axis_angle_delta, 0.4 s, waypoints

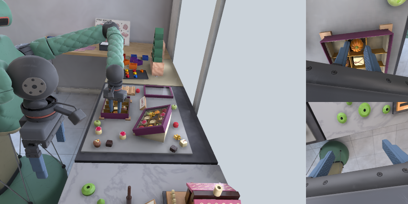R 545 -564 1052, 0 0 -100, 0 -100 0, 110. L 648 -74 867, 0 0 -100, -94 35 0, 34. Base. Camera 745 -923 1428, 10 86 -50, 99 -6 9

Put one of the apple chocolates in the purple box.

right position: 0.0 0.0 0.0; rotation: -0.86 0.51 -0.02 0.1
left position: 0.4 0.1 2.2; rotation: 0.06 0.11 -0.99 0.5
base: 0.0 0.0 0.0
